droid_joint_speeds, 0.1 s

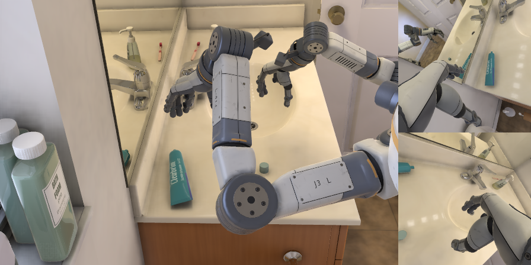R joints 60 17 -46 93 29 -98 45, 542 -61 173, 0 0 -100, 100 0 0, 68, tips 15 6 124, 24 88 125, 6 90 125, -10 40 66, -22 39 59. L joints 74 69 -37 112 75 -98 34, 433 289 309, 0 0 -100, -100 0 0, 96, tips 15 12 123, 21 -105 124, 4 -106 125, -13 -107 122, -28 -104 102. Torso joints 568. Camera -193 802 820, 65 -52 -56, -65 -76 -5

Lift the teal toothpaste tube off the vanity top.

[-0.04, 0.02, -0.01, 0.00, 0.10, 0.16, -0.20, 0.53, 0.000, 0.014, 0.001, 0.000, 0.000, 0.000, 0.000, 0.000, 0.000, 0.000, 0.000, 0.000, 0.000, 0.000, 0.000, -0.08, -0.10, -0.08, -0.01, -0.22, 0.05, 0.30, 0.18, 0.000, -0.013, 0.001, 0.000, 0.025, 0.001, 0.000, 0.000, 0.000, 0.000, 0.000, 0.000, 0.000, 0.000, 0.000, 0.000]
